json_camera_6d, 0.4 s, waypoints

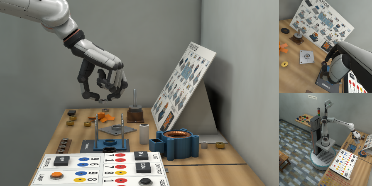R -105 26 1315, 0 98 20, 99 -2 10, 10, tips 25 44 155, 25 85 157, 9 64 89, -14 61 80, -31 59 72. Base. Camera 390, 0 -98 -19
{"arm": {"position": [-0.105, 0.026, 1.315], "rotation": [-0.103, -0.199, 0.975, 0.995, -0.024, 0.100], "gripper": 0.010, "thumb": [0.025, 0.044, 0.155], "index": [0.025, 0.085, 0.157], "middle": [0.009, 0.064, 0.089], "ring": [-0.014, 0.061, 0.080], "little": [-0.031, 0.059, 0.072]}, "base": [0.000, 0.000, 0.000]}

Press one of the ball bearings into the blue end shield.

{"arm": {"position": [-0.085, 0.059, 1.234], "rotation": [-0.005, -0.192, 0.981, 1.000, -0.004, 0.004], "gripper": 0.000, "thumb": [0.026, 0.057, 0.149], "index": [0.027, 0.073, 0.151], "middle": [0.009, 0.064, 0.089], "ring": [-0.015, 0.061, 0.079], "little": [-0.030, 0.059, 0.073]}, "base": [0.000, 0.000, 0.000]}
